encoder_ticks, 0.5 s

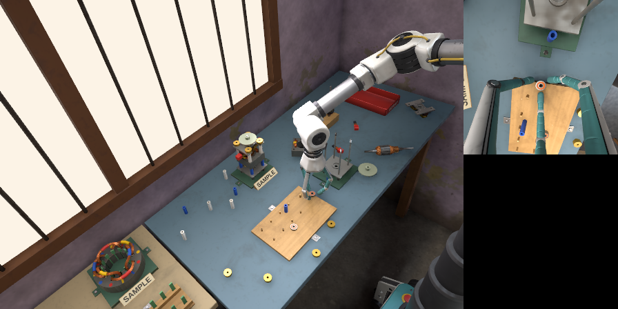R joints 74 14 -108 74 -100 65 83, 492 36 22, 0 0 -100, -95 32 0, 34, tips 0 -23 200, 20 11 200, -21 12 199. Torso joints 498. Base. Camera 5 688 1004, 61 -42 -68, -67 -73 -15
2889,2208,815,2887,907,2783,2998,34,0,-23,200,20,11,200,-21,12,199,498,0,0,2048

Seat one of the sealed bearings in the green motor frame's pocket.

2887,2207,815,2886,907,2782,2997,25,0,-18,200,15,9,200,-17,10,199,498,0,0,2048
